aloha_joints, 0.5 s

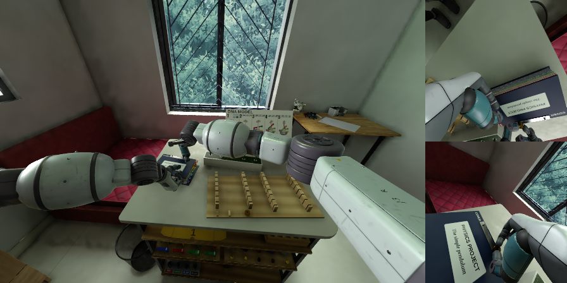R joints 112 12 -91 73 57 -57 46, 889 156 53, -1 0 -100, 91 41 -1, 3, tips 24 42 132, 27 75 135, 9 54 90. L joints 112 57 -99 119 -133 47 73, 763 166 76, 94 -25 -25, 30 19 94, 0, tips 22 -43 153, 24 -73 155, 9 -54 93. Torso joints 379. Base. Head 0 32. Camera 241 -1 571, 85 0 -53, 0 -100 0
[1.951, 0.995, -1.733, 2.078, -2.329, 0.825, 1.271, 0.00, 0.022, -0.043, 0.153, 0.024, -0.073, 0.155, 0.009, -0.054, 0.093, 1.953, 0.210, -1.589, 1.268, 0.990, -0.989, 0.803, 0.02, 0.024, 0.042, 0.132, 0.027, 0.075, 0.135, 0.009, 0.054, 0.090, 0.379, 0.000, 0.000, 0.000, -0.002, 0.559]

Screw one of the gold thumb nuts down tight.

[1.938, 0.992, -1.737, 2.070, -2.347, 0.816, 1.277, 0.06, 0.022, -0.043, 0.153, 0.022, -0.089, 0.158, 0.008, -0.054, 0.093, 1.932, 0.011, -1.573, 1.124, 0.762, -1.565, 1.701, 0.00, 0.026, 0.054, 0.127, 0.030, 0.062, 0.129, 0.009, 0.054, 0.083, 0.381, 0.000, 0.000, 0.000, -0.002, 0.562]
